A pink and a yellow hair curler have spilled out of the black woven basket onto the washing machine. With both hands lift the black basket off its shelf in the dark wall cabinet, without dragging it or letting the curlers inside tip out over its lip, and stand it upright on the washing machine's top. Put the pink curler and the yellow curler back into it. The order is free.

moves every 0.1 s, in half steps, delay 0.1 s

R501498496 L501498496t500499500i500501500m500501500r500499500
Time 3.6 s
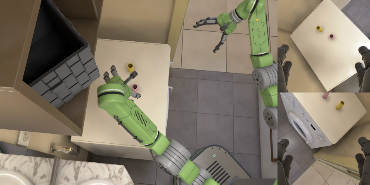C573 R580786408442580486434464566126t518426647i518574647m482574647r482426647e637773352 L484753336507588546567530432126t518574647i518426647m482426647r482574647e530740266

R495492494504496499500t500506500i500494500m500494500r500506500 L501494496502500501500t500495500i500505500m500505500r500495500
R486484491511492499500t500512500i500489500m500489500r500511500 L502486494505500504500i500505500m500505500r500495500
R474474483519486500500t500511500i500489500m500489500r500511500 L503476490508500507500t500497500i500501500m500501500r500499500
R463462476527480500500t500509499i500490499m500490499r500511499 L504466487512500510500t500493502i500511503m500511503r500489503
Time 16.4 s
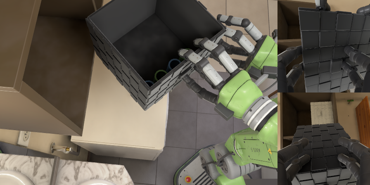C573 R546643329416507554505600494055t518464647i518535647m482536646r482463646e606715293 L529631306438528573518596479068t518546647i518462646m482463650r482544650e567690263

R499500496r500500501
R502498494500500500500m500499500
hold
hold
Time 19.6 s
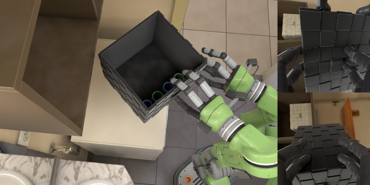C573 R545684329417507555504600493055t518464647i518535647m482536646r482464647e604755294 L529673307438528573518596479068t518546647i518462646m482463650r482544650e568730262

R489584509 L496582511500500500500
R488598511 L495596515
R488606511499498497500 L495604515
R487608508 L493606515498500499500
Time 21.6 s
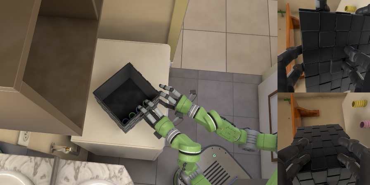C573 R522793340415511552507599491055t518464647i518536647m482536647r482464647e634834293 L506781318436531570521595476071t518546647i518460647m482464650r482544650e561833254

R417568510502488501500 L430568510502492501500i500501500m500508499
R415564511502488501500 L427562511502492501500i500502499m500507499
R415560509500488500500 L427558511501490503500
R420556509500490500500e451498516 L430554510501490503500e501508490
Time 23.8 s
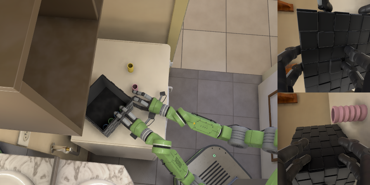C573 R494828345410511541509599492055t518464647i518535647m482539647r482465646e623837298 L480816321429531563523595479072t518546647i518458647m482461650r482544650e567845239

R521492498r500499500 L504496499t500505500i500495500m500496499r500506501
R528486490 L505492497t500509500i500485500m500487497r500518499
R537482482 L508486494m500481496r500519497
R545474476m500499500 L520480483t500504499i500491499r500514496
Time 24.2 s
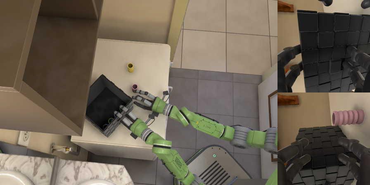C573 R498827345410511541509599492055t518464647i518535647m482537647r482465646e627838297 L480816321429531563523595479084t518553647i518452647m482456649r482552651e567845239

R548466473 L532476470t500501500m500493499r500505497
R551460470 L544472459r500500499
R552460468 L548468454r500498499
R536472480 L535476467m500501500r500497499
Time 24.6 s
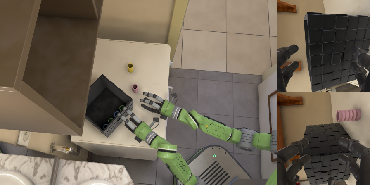C573 R508820340410511541509599492055t518464647i518535647m482536647r482464646e635840294 L486811315429530563523595480097t518557647i518444646m482442646r482564647e570845236

R515488492 L515490486r500496499
L503498499r500496500
Lr500496500
hold
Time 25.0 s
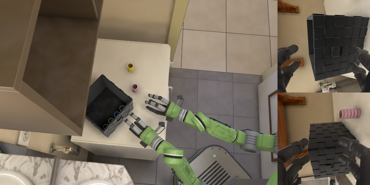C573 R513817337410511541509599492055t518464647i518535647m482536647r482464646e638840293 L491808311429531563523595480098t518557647i518444646m482443647r482560646e572845234

hold
R503496497
L503496499
R501496498
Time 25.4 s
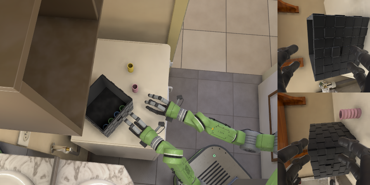C573 R513817337410511541509599492055t518464647i518535647m482536647r482464646e638840293 L491808311429531563523595480098t518557647i518444646m482443647r482557646e572845234

hold
hold
hold
R513502504505500497500 L508498502492502506500t500496500i500505500m500505500r500495500
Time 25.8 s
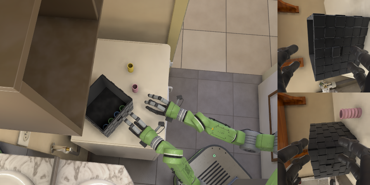C573 R513817337410511541509599492055t518464647i518535647m482536647r482464646e638840293 L490808311429531563523595480098t518557647i518444646m482443647r482557646e572845234

R524506510511502491500 L512500508481506515500t500491499i500511500m500510500r500489500
R539508516515504484500 L518500516469510524500t500489499i500513500m500512500r500487500
R548510521521504479500 L523498522459514529500t500491500i500511500m500512500r500488500
R559514527525502474500 L529496528449518536500t500494500i500506500m500505500r500495500
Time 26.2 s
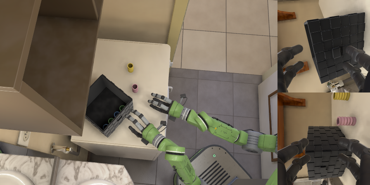C573 R519818339411515544517599501055t518464647i518535647m482536647r482464646e641840292 L493808313428532562509592462077t518548646i518454646m482453646r482546646e572845235

R564516530528502471500 L534498533441520542500t500496500i500503500m500505500r500496500
R566518529528502469500 L535498536435524547500t500505500i500504500m500504500r500496500
R564516528528502469500 L535498534433526546500t500495500i500517498m500518498r500482498
R557512524528498469500 L534498533432526544500t500498500i500502500m500502500r500498500
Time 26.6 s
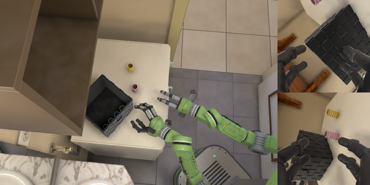C573 R532823346416524549538590521055t518464647i518535647m482536647r482464646e649840291 L499808321427536558474564427070t518546646i518460646m482460646r482540646e572843240

R552512520529496467500 L531500535432528544500t500487499i500511499m500512499r500489499
R547510519529496467500 L529502534432530544500t500499500i500491501m500492501r500509501
R541508515528494469500 L527502534433530542500i500493501
R538504514528492469500 L523502532433532540500
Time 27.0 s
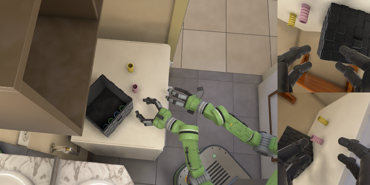C573 R543825351421532552556572540055t518464647i518535647m482536647r482464646e654839289 L506809328426541553445509417057t518538646i518465646m482466646r482535646e572840246

R534504511527492467500 L522504532431534539500
R529502509523492465500 L520506529431534539500r500501500
R523498507521492465500 L518506529434534538500m500499500
R519496506518492462500 L516506530432536536500
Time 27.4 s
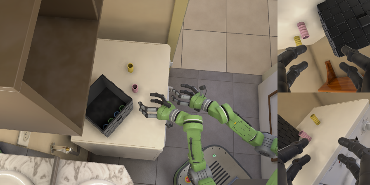C573 R550826353427541554568548556055t518464647i518535647m482536647r482464646e656838288 L510810335426546549433453443065t518541646i518460647m482460647r482541647e573836252

R518496503516492461500 L514506529432538536500
R514494502514490460500 L512506529432540536500
R512494502512490462500 L510508528433542534500
R511494504509490465500 L506508527434544532500
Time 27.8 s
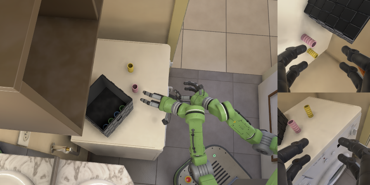C573 R553826355436554555573519565055t518464647i518535647m482536647r482464646e652834290 L513812342427551545441419495065t518541646i518460647m482459647r482541647e573832257

R510494503507490471500 L501510523436546530500
R508494502505492478500 L495512522436548530500
R506496500504496487500 L492512520436548530500
R503498499502498492500 L486510519439550529500
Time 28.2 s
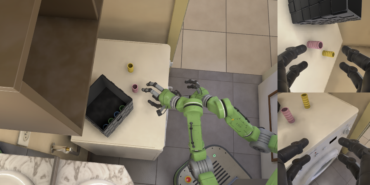C573 R555825356444563554571502571055t518464647i518535647m482536647r482464646e647830292 L512815347430557544468421552065t518541646i518460647m482459647r482541647e572828261

L484512518439554527500
R501498498 L482514517441556528500
L481514515444556526500
L481512515446556525500
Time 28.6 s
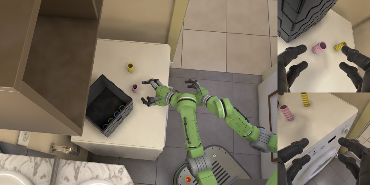C573 R556826355445564554570500571055t518464647i518535647m482536647r482464646e647829293 L509818352435563543511451587065t518541646i518460647m482459647r482541647e569823264

L481512515449554524500
L484510512456546522500
L487508508465538518500
L492506506475528513500
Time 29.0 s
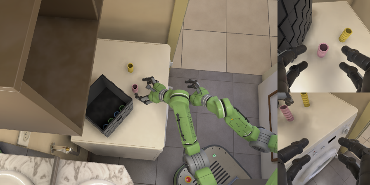C573 R556826355445564554571500571055t518464647i518535647m482536647r482464646e647829293 L505821355440568542548489587065t518541646i518460647m482459647r482541647e566819267

L494502505485520508500
L497500501492510504500
hold
hold
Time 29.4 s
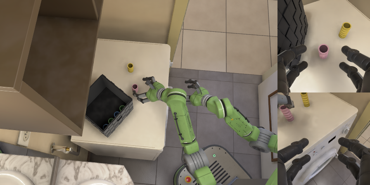C573 R556826355445564554571500571055t518464647i518535647m482536647r482464646e647829293 L503822356442569542559500581065t518541646i518460647m482459647r482541647e564818268

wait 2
L499500497
R498500499
hold
L501500498
hold
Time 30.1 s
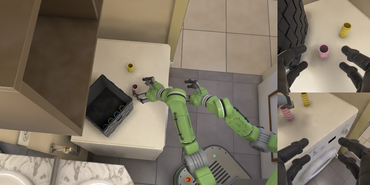C573 R555826356445564554571500571055t518464647i518535647m482536647r482464646e646829293 L503822356442569542559500581065t518541646i518460647m482459647r482541647e564818268

hold
L494508505t500495500i500505500m500505500r500495500
L484518512
L476526516t500495500i500505500m500505500r500495500
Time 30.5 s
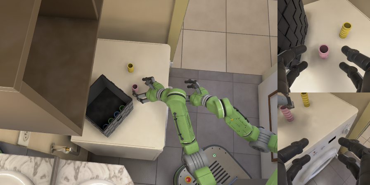C573 R555826356445564554571500571055t518464647i518535647m482536647r482464646e647829293 L503823356442569542559500581064t518540646i518460647m482460647r482540647e564818268

L471530518t500495500i500505500m500505500r500495500
L471534520t500495500i500505500m500505500r500495500
L473532521t500498500
L478526516t500493499i500511498m500511498r500490498
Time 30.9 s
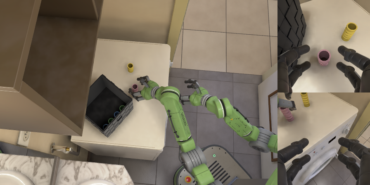C573 R555826356445564554571500571055t518464647i518535647m482536647r482464646e647829293 L496830361442570542559500581051t518533647i518466647m482466647r482534647e561818270

L484518510t500498499i500503499m500503499r500497499
L492510504t500499500i500499500m500499500r500501500
Lt500502501
Lr500502501
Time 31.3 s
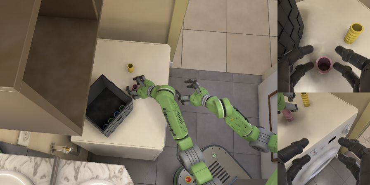C573 R555826356445564554571500571055t518464647i518535647m482536647r482464646e647829293 L493834363442570542559500581042t518529646i518472646m482472646r482529646e560818272

hold
Lt500497500i500503500m500502500r500498500
Lt500492500i500508500m500508500r500492500
Lt500488500i500512500m500512500r500488500
Lt500498499i500503499m500503499r500497499
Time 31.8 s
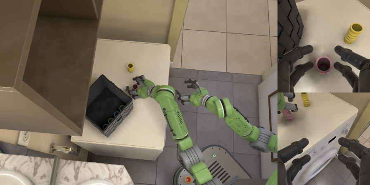C573 R555826356445564554571500571055t518464647i518535647m482536647r482464646e647829293 L493835363442569542559500581036t518526647i518474647m482473646r482527647e560818272

Lt500493498i500510498m500510498r500490498
Lt500497500i500503500m500500501r500496500
Lt500495499i500506499m500506499r500494499
Lt500493498i500510497m500513496r500487496
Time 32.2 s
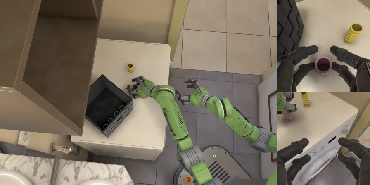C573 R555826356445564554571500571055t518464647i518535647m482536647r482464646e647829293 L493834363442569542559500581021t518518646i518482646m482478647r482521647e560818271

Lt500489495i500516493m500520492r500481492
Lt500491497i500513495r500482493
Lt500496499i500506498m500517494r500483494
Lt500510505i500487506m500502501r500498501
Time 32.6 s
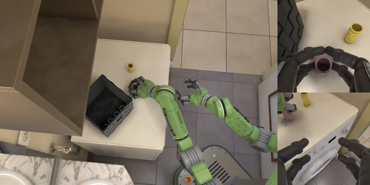C573 R555826356445564554571500571055t518464647i518535647m482536647r482464646e647829293 L493835363442569542559500581000t518509642i518495641m482480646r482520646e560818271

Lt500510504
Lm500503501
L501496498m500504500r500496500
L501482496m500505499
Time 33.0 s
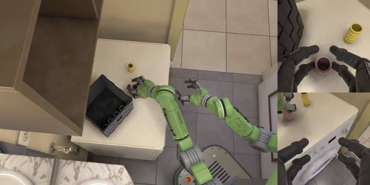C573 R555826356445564554571500571055t518464647i518535647m482536647r482464646e647829293 L493834363442569542559500581020t518518646i518483646m482478647r482521647e560818272

L501464496r500495499
L501442498499498502500m500506499r500494498
L498424499497492501500
L496406505495480503500m500507498r500493497
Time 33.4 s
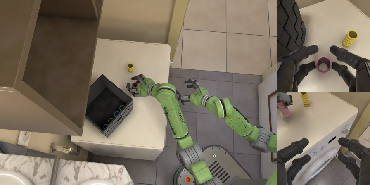C573 R555826356445564554571500571055t518464647i518535647m482536647r482464646e647829293 L492825363441569541558501582021t518519646i518482647m482479648r482521648e559815273

L491390508492468504500
L484384503489464501500m500508498r500493498
L473384494489462496500m500508498r500492498
L462392475490466491500m500508497
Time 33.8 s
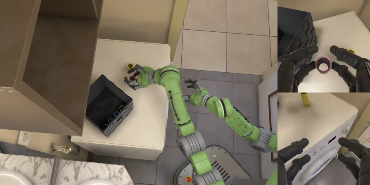C573 R555826356445564554571500571055t518464647i518535647m482536647r482464646e647829293 L489803364433571523538506592021t518519646i518482647m482479648r482521647e557798285

L449400455492470485500r500491497
L437420439493472483500m500509497
L431442426494472486500r500490497
L428474421497474491500r500490497
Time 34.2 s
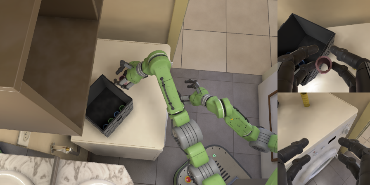C573 R555826356445564554571500571055t518464647i518535647m482536647r482464646e647829293 L477784353438578503517510598021t518519646i518482647m482479647r482521647e549773291

L431496420497478497500m500510497
L440510429496482499500r500489497
L451510441498486499500
L466508456498490499500r500488496
